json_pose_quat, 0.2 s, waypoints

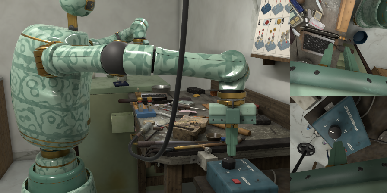R 635 -502 77, 1 -12 -99, 98 -18 3, 0. L 380 262 196, -1 1 -100, -99 -16 1, 26. Base. Camera 431 -1193 376, -2 98 -22, 100 1 -2
{"right": {"position": [0.635, -0.502, 0.077], "rotation": [0.047, 0.768, 0.638, -0.035], "gripper": 0.000}, "left": {"position": [0.380, 0.262, 0.196], "rotation": [0.001, 0.762, -0.647, -0.005], "gripper": 0.026}, "base": [0.000, 0.000, 0.000]}

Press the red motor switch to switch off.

{"right": {"position": [0.633, -0.536, 0.078], "rotation": [0.110, 0.667, 0.733, -0.084]}, "left": {"gripper": 0.027}}
